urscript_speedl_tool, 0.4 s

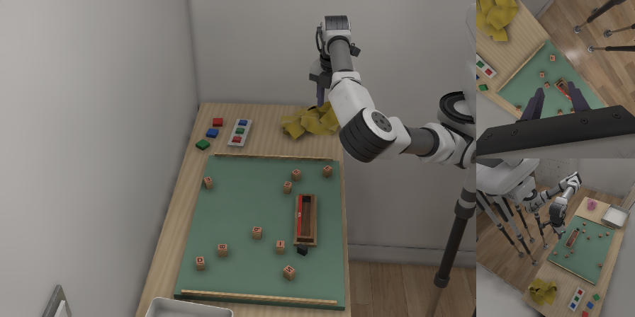R 220 836 1272, 1 100 0, 81 -1 -58, 46. Base. Camera 1980, -2 62 78, 100 4 0

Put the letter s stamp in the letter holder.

speedl(in_tool([-0.090, -0.071, 0.094, 0.01, 0.00, -1.76]), a=5)
rq_move(174)
set_base([0.000, 0.000, 0.000])
